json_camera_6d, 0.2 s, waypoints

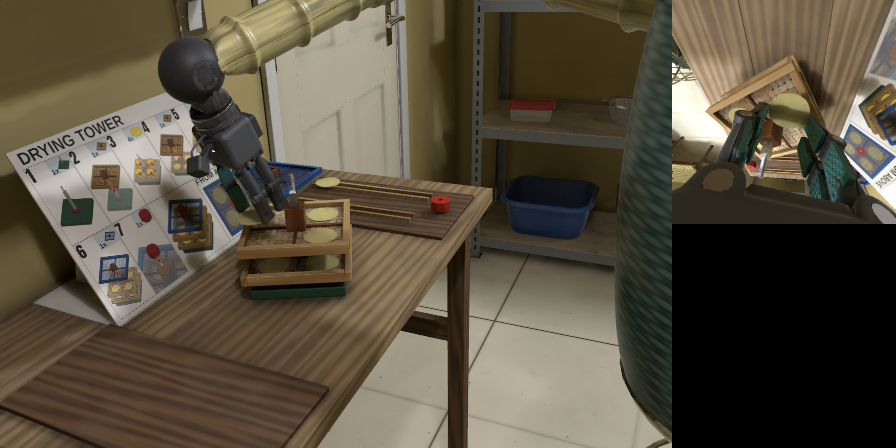R -118 -37 1047, 31 72 62, -69 -28 67, 49. Camera 560, -7 -90 -43
{"arm": {"position": [-0.118, -0.037, 1.047], "rotation": [-0.654, 0.637, -0.409, -0.689, -0.277, 0.670], "gripper": 0.049}}

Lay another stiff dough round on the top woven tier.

{"arm": {"position": [-0.099, -0.023, 1.055], "rotation": [-0.654, 0.635, -0.411, -0.687, -0.272, 0.673], "gripper": 0.049}}
